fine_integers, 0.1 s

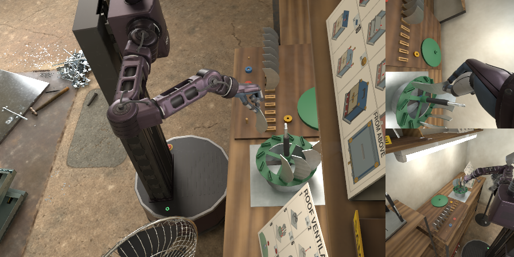R 404 -354 257, 33 -37 -87, 80 60 5, 0, tips 13 33 104, 14 43 105, 5 37 54, -8 35 49, -18 34 44. Base. Camera 379 -1284 1356, -13 62 -77, 98 -2 -18
40400,-35388,25703,11985,23531,-2557,0,1280,3262,10446,1399,4282,10530,518,3740,5445,-792,3479,4864,-1814,3446,4387,0,0,0

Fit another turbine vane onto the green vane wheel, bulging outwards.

39160,-40398,26776,14033,22350,-2978,0,1375,4007,10217,1595,3531,10246,520,3743,5437,-796,3490,4856,-1796,3448,4376,-2,-2,0
